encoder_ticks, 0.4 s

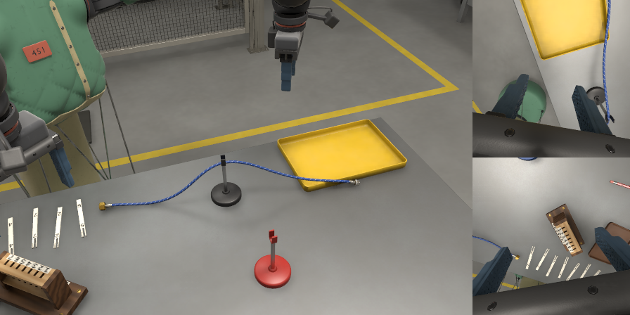R joints 120 62 -104 104 -74 99 -138, 728 -401 289, 0 0 -100, 0 -100 0, 110. L joints 107 43 -96 99 102 -93 80, 795 188 221, 0 0 -100, 40 -92 0, 59. Torso joints 581. Camera 1226 -544 714, -48 59 -65, 80 60 -5
3411,2748,866,3228,1209,3169,475,110,3263,2534,955,3177,3214,989,2954,59,581

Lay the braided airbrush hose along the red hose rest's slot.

3412,2748,866,3228,1209,3170,476,110,3260,2445,944,3172,3223,1022,3176,42,581
